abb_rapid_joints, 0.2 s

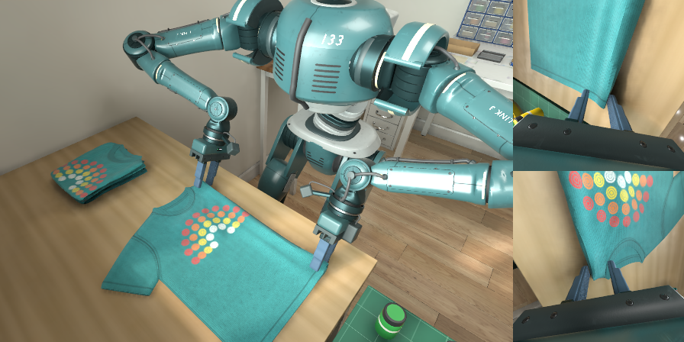R joints 80 45 -115 138 -146 79 13, 342 -147 813, 44 1 -90, 90 3 44, 34. L joints 84 65 -122 141 28 -69 4, 342 233 811, 46 1 -89, -89 -1 -46, 34. Torso joints 362. Base. Camera 724 386 1390, -57 -51 -64, -66 75 0
T_ROB_R: MoveAbsJ [79.6,45.3,-114.7,138.1,-146.1,79.5,12.6], vmax, fine, tool0;
T_ROB_R: g_MoveTo 34.2;
T_ROB_L: MoveAbsJ [84.0,65.4,-122.2,141.0,28.3,-68.8,3.8], vmax, fine, tool0;
T_ROB_L: g_MoveTo 34.3;
Set_torso [361.9];
Set_base [0.0,0.0,0.0];

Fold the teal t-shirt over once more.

T_ROB_R: MoveAbsJ [82.3,45.8,-112.3,137.9,-136.4,78.7,9.2], vmax, fine, tool0;
T_ROB_L: MoveAbsJ [87.8,66.0,-120.6,140.9,39.7,-68.7,-1.3], vmax, fine, tool0;
